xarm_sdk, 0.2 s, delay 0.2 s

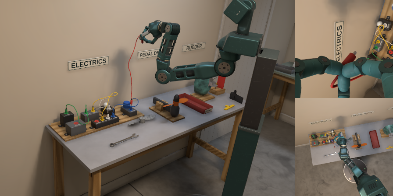R 591 -34 1363, 76 -10 -64, -43 65 -62, 1, tips 0 -11 137, 5 3 135, -9 5 137. Base. Camera -169 1563 1773, 36 -84 -41, -90 -43 9
arm.set_servo_cartesian([591.4, -33.9, 1363.4, -135.6, 27.0, -122.4])
arm.set_gripper_position(8)
arm.move_thumb(0.0, -10.5, 137.0)
arm.move_index(5.1, 2.9, 134.5)
arm.move_middle(-9.2, 5.3, 137.2)
base.move(0.0, 0.0, 0.0)

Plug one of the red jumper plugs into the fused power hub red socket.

arm.set_servo_cartesian([583.2, 71.5, 1363.5, -135.7, 28.4, -109.9])
arm.set_gripper_position(0)
arm.move_thumb(0.0, -6.2, 133.3)
arm.move_index(3.0, 1.9, 133.3)
arm.move_middle(-3.7, 2.3, 133.0)
base.move(0.3, 0.0, 0.0)
